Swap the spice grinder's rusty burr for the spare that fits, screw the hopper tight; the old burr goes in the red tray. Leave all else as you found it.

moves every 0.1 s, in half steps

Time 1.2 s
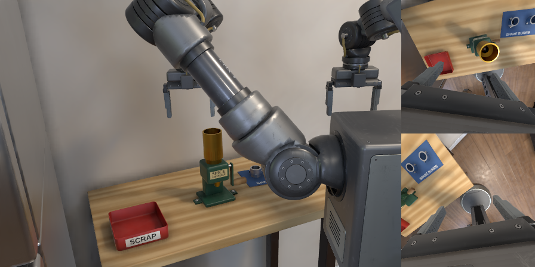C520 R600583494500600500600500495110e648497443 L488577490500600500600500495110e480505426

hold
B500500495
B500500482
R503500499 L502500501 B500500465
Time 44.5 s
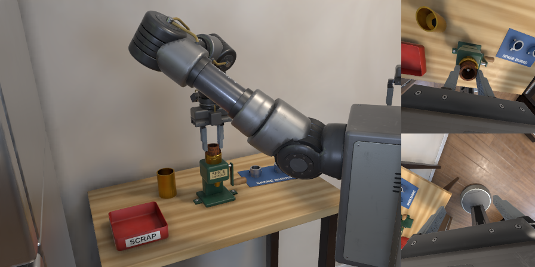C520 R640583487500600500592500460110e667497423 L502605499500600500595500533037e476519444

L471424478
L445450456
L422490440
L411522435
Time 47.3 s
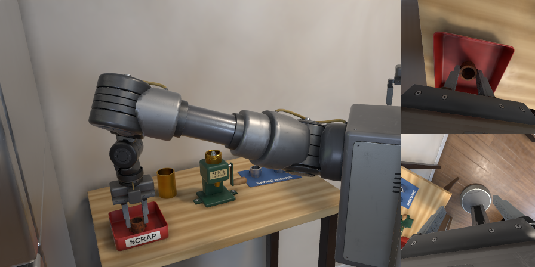C520 R640583487500600500592500460110e667497423 L447643459500600500595500533037e461543407

hold
hold
L500500500500500500517
hold
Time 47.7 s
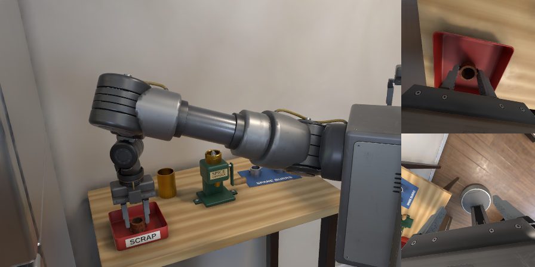C520 R640583487500600500592500460110e667497423 L447643459500600500595500533050e461543407

hold
hold
L500496500
L500480500
L501458498500500500512
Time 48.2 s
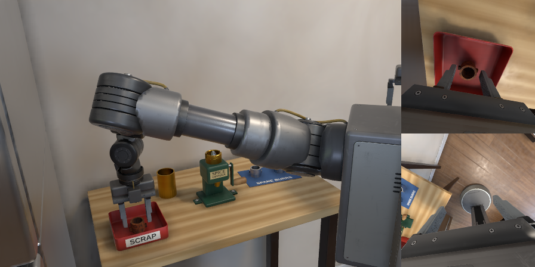C520 R640583487500600500592500460110e667497423 L447641459500600500595500532054e461543406

L503426499500502500500
L507400504500506500500
L515388509500508500500
L526386518500508500500
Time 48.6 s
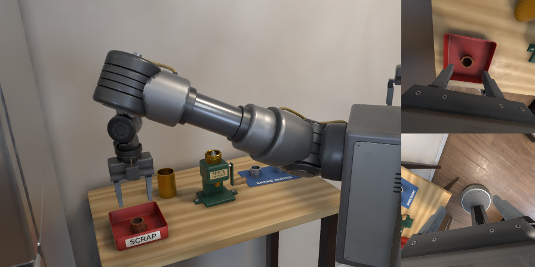C520 R640583487500600500592500460110e667497423 L449623460500600500596500529066e467532404

L542394528500508500500
L552404537500508500500
L568418546498510499500
L578432553499510497500
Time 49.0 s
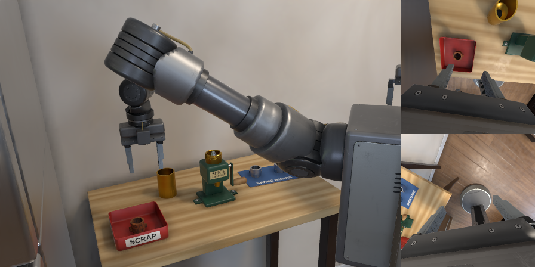C520 R640583487500600500592500460110e667497423 L459603467499600500597501524066e473520408

L587448561501510498500
L591460566501508498500
L594472565500508500500
L597482567500508500500
